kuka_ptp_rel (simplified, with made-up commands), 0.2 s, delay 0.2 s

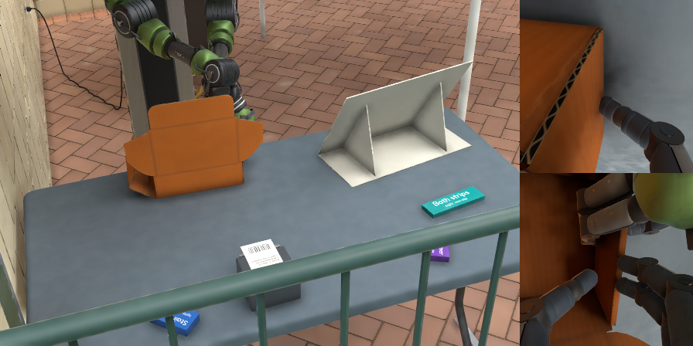R joints -32 38 45 -18 -92 -63, 584 103 831, -3 33 -94, -10 94 33, 17, tips 0 -17 145, 12 19 148, -12 16 147. L joints -17 2 82 -36 -71 -63, 552 133 760, 40 -21 -89, 14 98 -16, 3, tips 0 0 143, 12 -20 145, -12 -20 146. Torso joints 675. Base. Camera 2211 -247 1876, -80 21 -57, 29 96 -5

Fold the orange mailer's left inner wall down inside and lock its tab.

R: PTP_REL {A1 0.04, A2 -0.17, A3 0.70, A4 -0.06, A5 -0.47, A6 -0.21}
R: GRIP(7.6)
L: PTP_REL {A1 0.02, A2 -0.08, A3 0.06, A4 0.01, A5 0.05, A6 0.01}
L: GRIP(0.0)
